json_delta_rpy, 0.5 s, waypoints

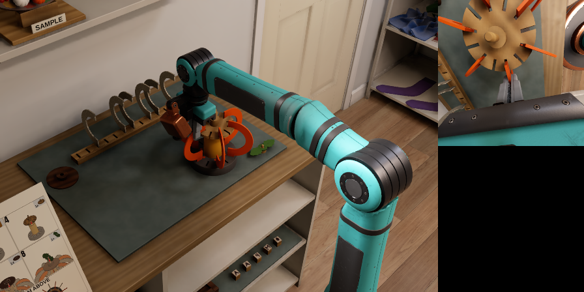R 649 44 158, 4 -1 -100, -99 -15 -4, 3. Base. Camera -365 741 1176, 60 -46 -65, -59 -81 3

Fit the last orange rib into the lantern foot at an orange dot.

{"arm": {"position": {"x": 0.2, "y": 0.0, "z": -4.3}, "rotation": {"roll": 0.1, "pitch": 0.0, "yaw": 0.1}, "grip": 0.00}, "base": {"forward": 0.1, "left": 1.0, "turn_left": 0.0}}
